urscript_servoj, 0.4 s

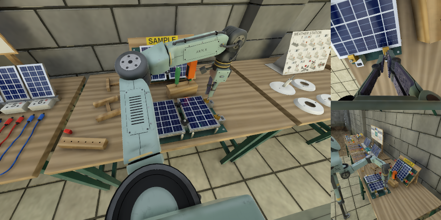R joints -9 110 82 91 -110 -97 18, 626 -335 968, 0 0 -100, 97 -23 0, 7. Torso joints 614. Base. Head -11 49. Camera 233 -15 1341, 65 -13 -75, -20 -98 0
servoj([-0.1514, 1.9132, 1.4315, 1.5961, -1.9205, -1.6950, 0.3144])
rq_move(239)
set_torso([0.614])
set_base([0.000, 0.000, 0.0000])
set_head([-0.1986, 0.8489])

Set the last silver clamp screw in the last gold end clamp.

servoj([-0.1527, 1.9084, 1.4337, 1.6003, -1.9160, -1.6912, 0.3127])
rq_move(243)
set_base([0.000, 0.000, 0.0002])
